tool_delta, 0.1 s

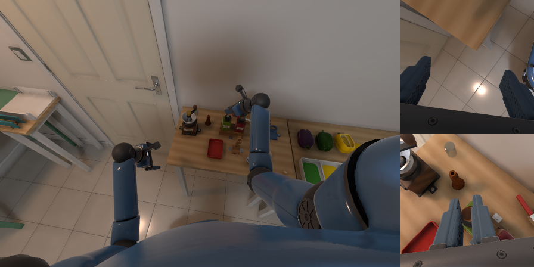R 154 669 598, -43 76 48, 74 0 68, 17. L -220 731 350, 24 90 36, 24 30 -92, 94. Base. Camera 864, 0 83 56, 100 0 0

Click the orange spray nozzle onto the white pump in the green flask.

R498500503500500500493
